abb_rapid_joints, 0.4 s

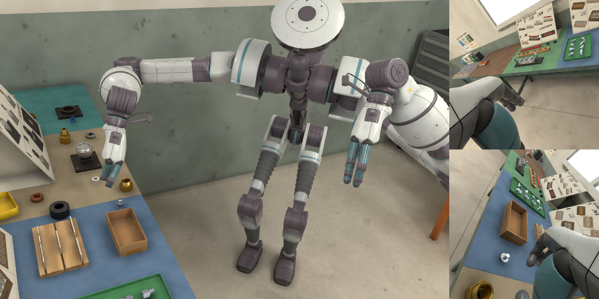R joints 81 77 -38 114 67 -65 5, 715 -448 870, 10 -22 -97, 90 43 0, 28, tips 24 24 133, 25 92 135, 9 54 93. L joints 104 52 -28 129 68 -115 53, 619 256 1080, 0 0 -100, -100 0 0, 119, tips 21 14 152, 30 -130 154, 6 -130 154. Torso joints 281. Base. Camera 1646 207 1675, -82 -25 -52, -34 94 8
T_ROB_R: MoveAbsJ [80.9,76.7,-38.2,114.5,66.8,-65.3,4.9], vmax, fine, tool0;
T_ROB_R: g_MoveTo 28.1;
T_ROB_R: Set_thumb [24.4,24.5,133.1];
T_ROB_R: Set_index [24.9,91.7,134.8];
T_ROB_R: Set_middle [8.6,54.3,93.3];
T_ROB_L: MoveAbsJ [103.5,52.5,-28.3,128.9,68.5,-115.1,53.0], vmax, fine, tool0;
T_ROB_L: g_MoveTo 119.0;
T_ROB_L: Set_thumb [21.4,13.5,151.9];
T_ROB_L: Set_index [29.9,-129.6,153.6];
T_ROB_L: Set_middle [5.8,-130.1,154.5];
Set_torso [280.7];
Set_base [0.0,0.0,0.0];

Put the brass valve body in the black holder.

T_ROB_R: MoveAbsJ [74.7,83.0,-38.9,121.2,67.2,-57.8,7.2], vmax, fine, tool0;
T_ROB_R: g_MoveTo 28.2;
T_ROB_R: Set_thumb [24.5,24.4,133.0];
T_ROB_R: Set_index [24.9,91.8,134.8];
T_ROB_R: Set_middle [9.3,54.3,93.0];
T_ROB_L: MoveAbsJ [103.5,52.4,-28.4,128.8,68.4,-115.1,53.0], vmax, fine, tool0;
Set_base [0.0,-0.1,0.0];
